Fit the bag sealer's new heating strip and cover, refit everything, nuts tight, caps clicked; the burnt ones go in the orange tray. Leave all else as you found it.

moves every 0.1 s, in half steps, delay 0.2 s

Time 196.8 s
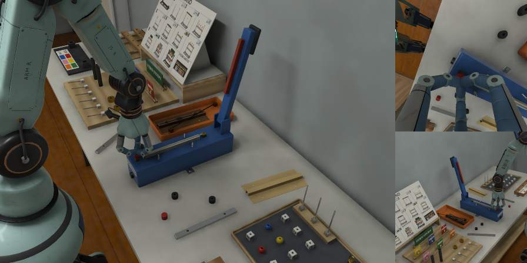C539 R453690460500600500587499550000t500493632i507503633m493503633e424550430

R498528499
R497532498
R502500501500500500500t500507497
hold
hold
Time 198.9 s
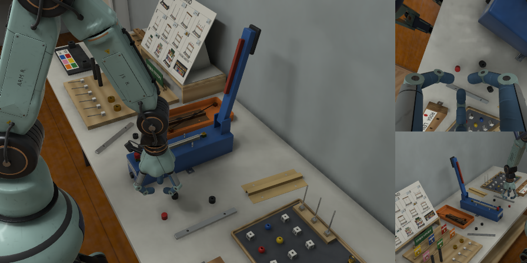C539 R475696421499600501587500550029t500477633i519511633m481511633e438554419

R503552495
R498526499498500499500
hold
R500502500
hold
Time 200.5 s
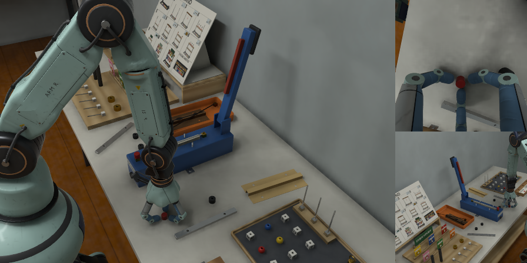C539 R476715419500600500587500550029t500477633i519511633m481511633e457567421

Rt500506500i496497500m504497500
hold
Ri495498500m504497500
Rt500504500i495498500m505498500
Rt500504500i495498500m505498500
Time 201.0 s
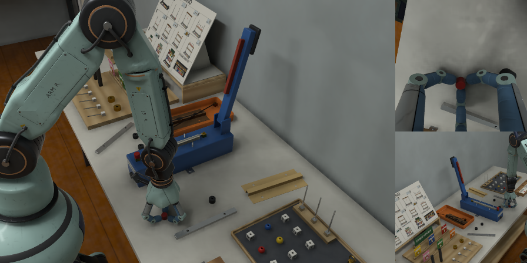C539 R476715419500600500587500550020t500483633i516509633m484509633e457567421

Rt500504500i496497500m505498500
Rt500500498i498498498m502499498
Rt500502497i495497496m505497496
Rt500505495i491495493m508495493
Rt500506496
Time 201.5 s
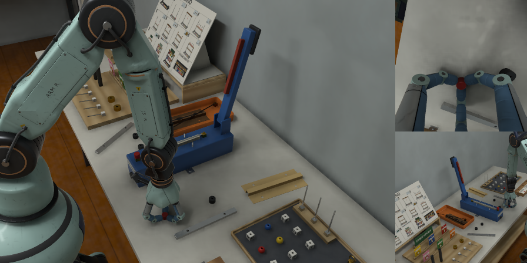C539 R476715419500600500587500550015t500484632i513507633m487507633e457567421

hold
hold
R500482500
R500462500
R501442503
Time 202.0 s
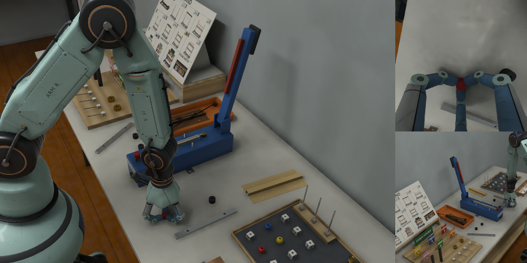C539 R476715419500600500587500550013t500485631i512507632m488507631e457567421

R503430509
R509416526
R515412545
R525424566
R533444583
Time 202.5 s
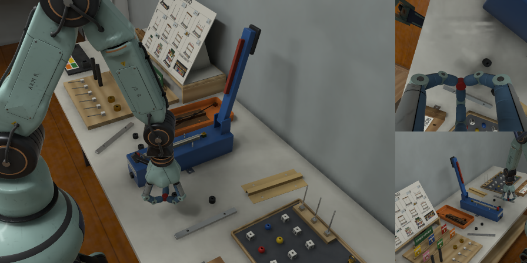C539 R478694425500600500587500550013t500485631i512507632m488507631e437554421

R539464595
R540480600
R540492600
R541498603
R541502603
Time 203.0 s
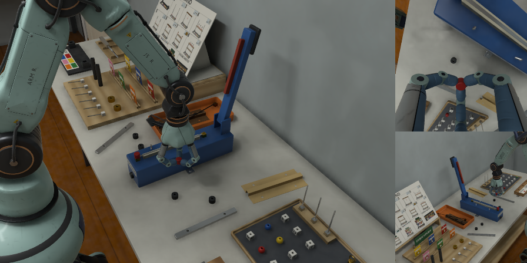C539 R488685449500600499587501550013t500485631i512507632m488507631e437555428

R541502603
R541502603
R540506600
R536510593
R532516580
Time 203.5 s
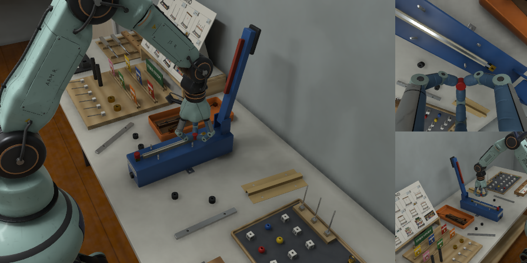C539 R500686477500600499587501550013t500485631i512507632m488507631e446565441

R520522552
R509526523
R504518505
hold
R500500500
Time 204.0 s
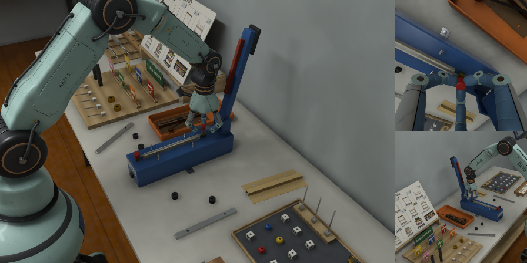C539 R505691489500600499587501550013t500485631i512507632m488507631e451573448

hold
Rt500505498i491495493
R498504499
R500506500
R500508500
R500508500i492496494
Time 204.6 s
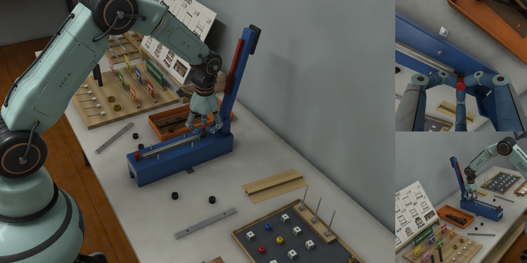C539 R504692489500600500587500550013t500485632i512507631m487506631e451573448

R500510500
R500510500
R500508500
R500508500
hold
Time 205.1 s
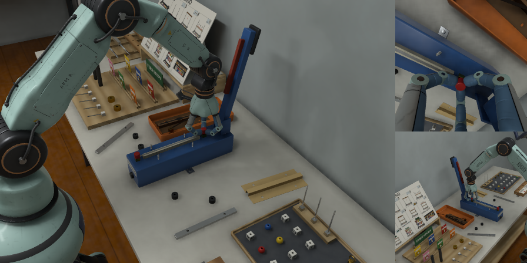C539 R504694489500600500587500550013t500485632i512507631m487506631e452574449

R500500500
hold
hold
hold
Ri493496495
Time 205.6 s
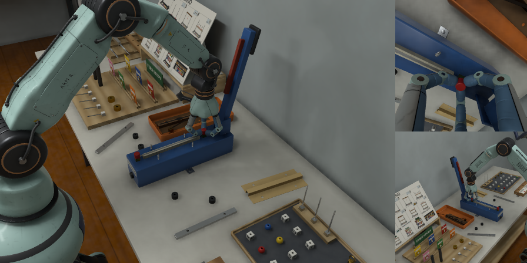C539 R504694489500600500587500550013t500485632i512507631m487506631e452574449

hold
Ri493496496
Rt500502499i497498498m504498498
R500500500502500501500t500499500i499500500m500500501
R500496500t500497500i502501500m498501500
R500490500t500496500i503502500m496502500
R500486500i503502499
R500482500t500498500
R500480500i502501500m498502500
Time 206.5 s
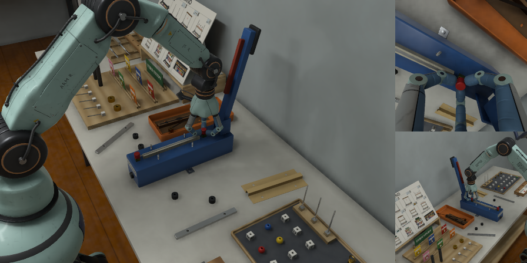C539 R504693489500600500587500550019t500481632i514508631m485508632e451573448

R498480499t500499500i502501501
R498486499m499501501
R500494500m499501501
Ri501501501
Rt500501501i500500501m501500500
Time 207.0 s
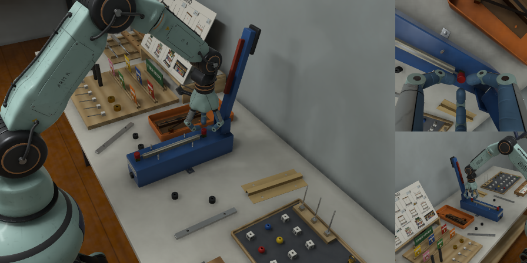C539 R504688489500600500587500550024t500480632i517510632m482510632e450571447

Rt500505501i497498501m505498500
Ri496498500
Rt500505500i496497500m504497500
Rt500504500i495497500m504497500
Rt500504500m504497500
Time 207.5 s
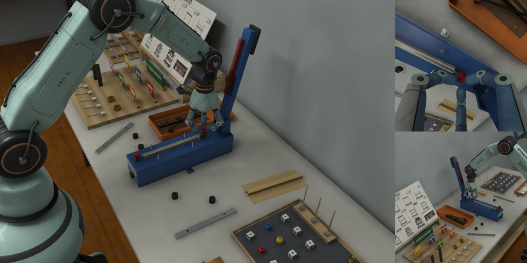C539 R504688489500600500587500550016t500485633i514508633m486508633e450571447

Rt500504500i495498500m505498500
Rt500505500i495497500m505498500
Rt500505500i495497500m505498500
Rt500505500i495497500m505497500
Rt500501499i499499499m501499499
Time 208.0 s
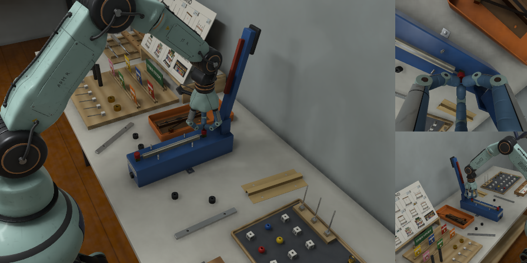C539 R504688489500600500587500550002t500491633i508505633m492505633e450571447

Rt500503498i496498497m504497497
Ri496497497
Rt500504498
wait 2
R500502500
R500508500
R500512500
R500512500
R500510500
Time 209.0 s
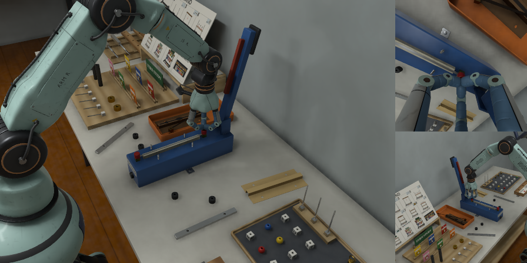C539 R504689489500600500587500550000t500493633i507504633m493504633e450572448

R500512500t500505497i494497496m505496496
R500516500t500507495i491495493m509495493
R500520500t500508495i489494492m510494492
R501522498m509494493
R501524498
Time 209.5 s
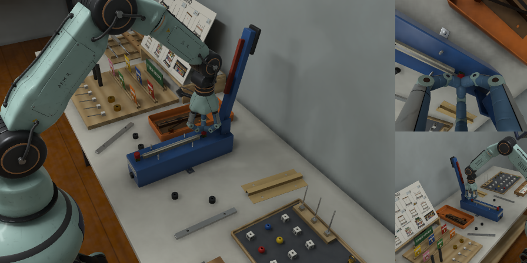C539 R504691489500600501587500550000t500493632i507504633m494504632e451572448

R501528498
R501532498
R501534498
R503502502500500500500
R503502499499500502500
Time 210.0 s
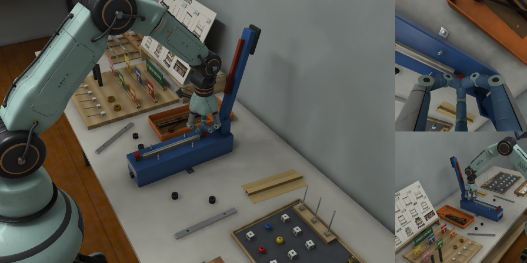C539 R504691489500600501587499550000t500494630i507504631m495504630e451573448

hold
hold
hold
hold
R499502497
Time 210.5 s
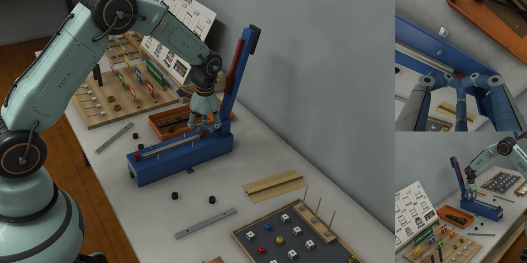C539 R505691489500600501587500550000t500494632i506504632m495504631e451573448

R498486496
R505470493500496500500
R531464480500484500500t500503497i494496495m505496496
R560472461500468500500t500498499i500500498m499500499
R583482446500452500500t500487501i510506500m489506501
R595490436498440499500t500494501i505503500m494503501
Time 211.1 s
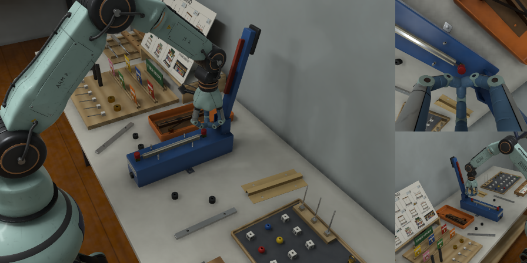C539 R509685486500600501582500557000t500493632i506503633m494504632e450571446

R599496434498432499500t500485501i514508501m486508501
R597500436498428499500t500496500i505503501m495503501
R600506435499424497500t500489500i510506500m490506500
R599512437501424498500t500493500
R594528438500426500500
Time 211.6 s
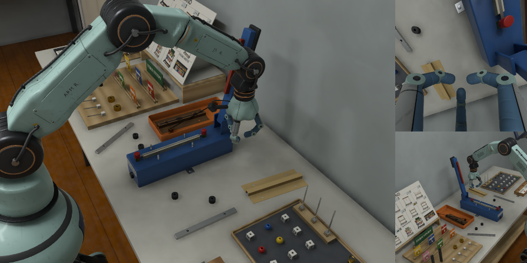C539 R537683467500600500529500596026t500479633i518510633m482511633e465581438

R587546444498428499500i503502500
R569568455499438497500
R548582470499448497500
R526572484499466497500
R509552494499480497500
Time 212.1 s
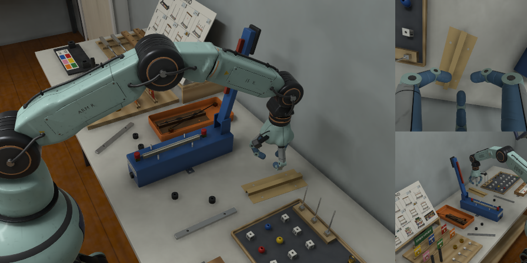C539 R557698453499600500469500595039t500472633i524514633m476514633e479603433

R500526500
hold
R499500502500500500500
hold
R500500500
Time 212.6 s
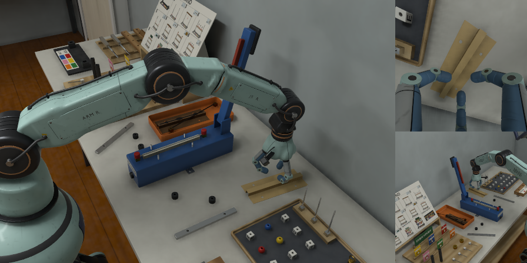C539 R558705452500600499461500592039t500472633i524514633m476514633e481607433

hold
R500502500
R500514500
R503528499
R503538499
R501540498500502500500
R501534498
R500526500
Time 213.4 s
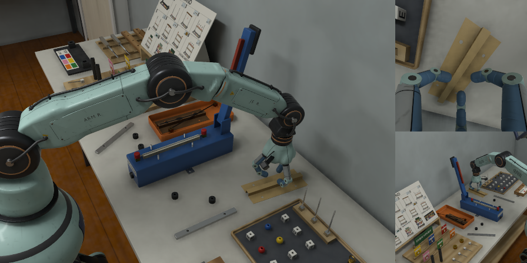C539 R559711452500600499461500592039t500472633i524514633m476514633e482612433

R500514500
R500504500
hold
Rt500507500i496497500m504497500
hold
Ri496498500m504497500
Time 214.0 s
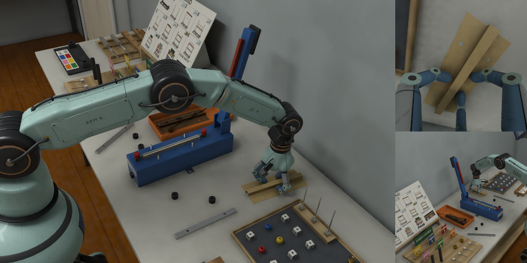C539 R559715452500600499462500592039t500472633i524514633m476514633e483614433

Rt500503500i495498500m505498500
Rt500503500i495498500m505498500
Rm505498500
Rt500499500i496497500m505497500
Rt500498499i500499499m505497499
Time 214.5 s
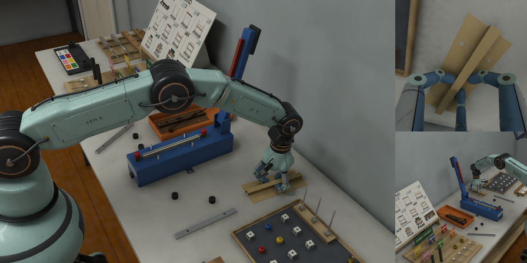C539 R559715452500600499461500592024t500480633i517510633m483510633e483614433

Rm505496499
Rt500501499i499499499m501499499
Rt500504498i496498498m502498498
Rt500507497i493496497m504497496
Rt500508497i492495496m507495495
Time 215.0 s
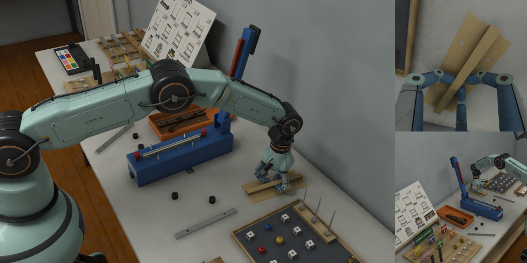C539 R559715452500600499461500592021t500478633i516509632m487508633e483614433

hold
Rt500507497
Ri497495498m504494497
Ri498495498
hold
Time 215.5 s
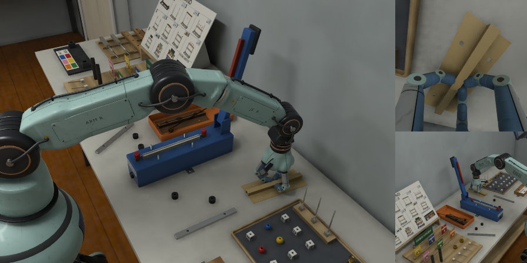C539 R559715452500600499461500592014t500480633i510508630m491508631e483614433

Ri499494497m502493497
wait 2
R500488500
R500472500
R497452501
R494436501t500507496m501493498
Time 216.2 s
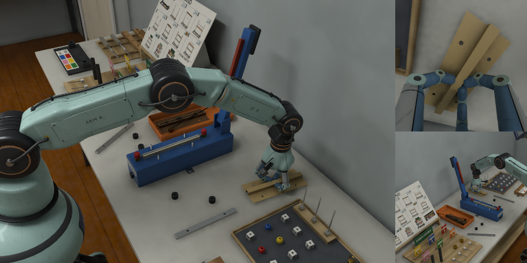C539 R559712452500600500461500592014t500480633i510508631m491508631e483612433

R484416501500498500500
R472404502i500494498m500493498
R448404505500496500500
R427422508
R407448509499496502500i496496497m504495495
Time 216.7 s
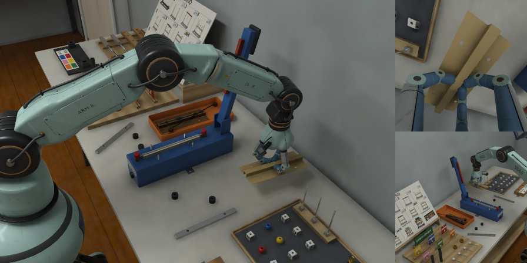C539 R552691453501600500460500592014t500480633i510508631m491507632e475593433

R394474510499496502500
R388490515499496502500
R390498519501496503500
R389500523501494503500
R390500529499494502500
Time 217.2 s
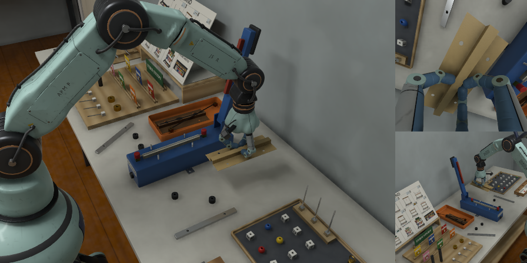C539 R525683457501600500456501590013t500480633i508508630m492508630e457570433

R393500536499496502500
R395502540501496503500
R396502545501496503500
R399504547500496500500
R405510546500496500500
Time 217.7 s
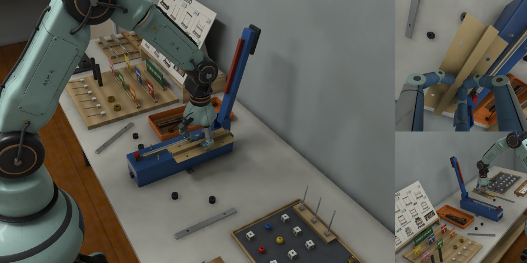C539 R496683467500600499452501588013t500480633i508508630m492508630e441560435

R418516538
R449524525
R478526511
R495518504
hold
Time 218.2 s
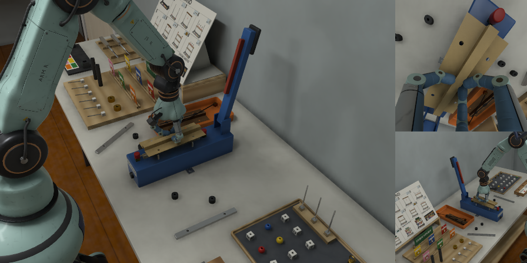C539 R478688476501600499451501587013t500480633i508508630m492508630e436558439

Ri499495498m502495498
hold
R501500498
Ri498496497m503495496
hold
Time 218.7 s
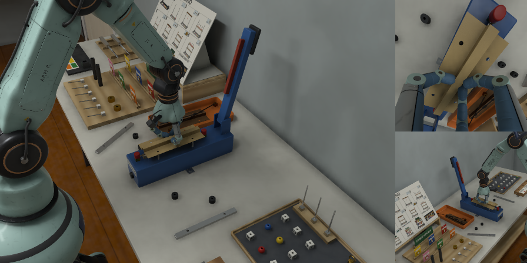C539 R478689476500600499451501587013t500480633i508508630m492508631e436559440

R500500500501498503500
R500502500
R500502500501500503500
R500502500502500504500
R500502500502500504500
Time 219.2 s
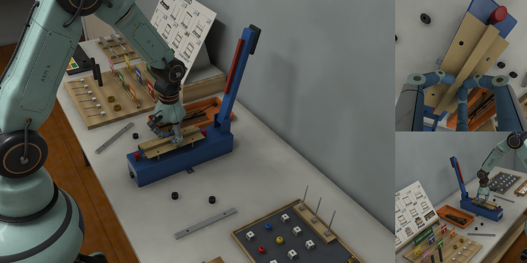C539 R478689476499600500450499587012t500480633i508508630m493508630e437559440

hold
R500502500501500503500
R500502500502500504500
R500502500502500504500
R500502500
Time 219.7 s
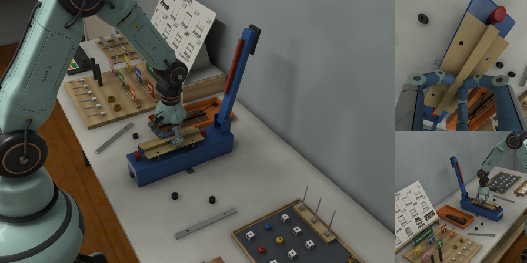C539 R478690476495600501450497587012t500480633i508508630m493508630e438560440

R500504500
R500508500
R501510498
R501510498
R500510500
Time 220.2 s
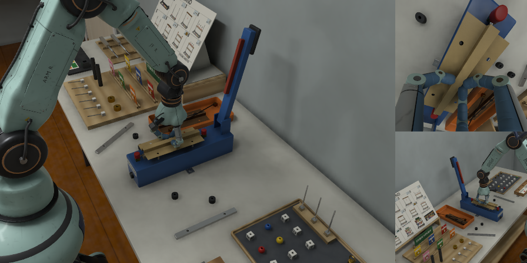C539 R478691476494600502450496587012t500480633i508508630m493508630e439560440

R500510500
R500510500
R500510500
R500510500
R500510500
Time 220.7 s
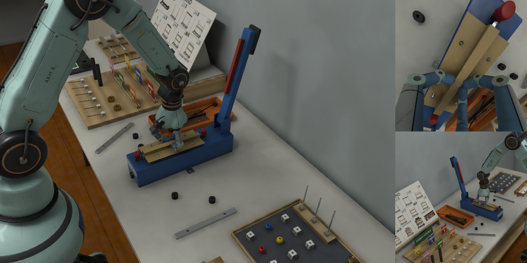C539 R478694475494600502450496587012t500480633i508508630m493508630e440561441

R500510500
R500508500
R500504500
hold
hold
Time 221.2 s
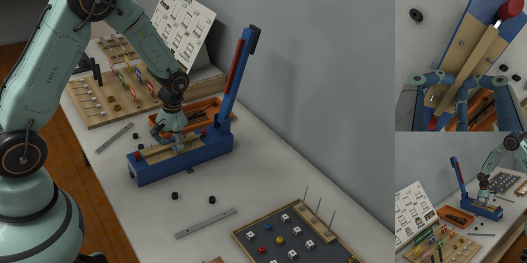C539 R478696475494600502450496587012t500480632i508508629m493508630e442563442

R500502500t500503498i499498499m501497499
Rt500500501i500499500m500499500
Rt500498500i502501500m498501500
Rt500496500i504502500m496502500
Rt500493500i509504501m490505501
Rt500494500i511504502m488504502
Rt500499500i508502502m491502502
Rt500502500i505501502
Rt500503500m498500501
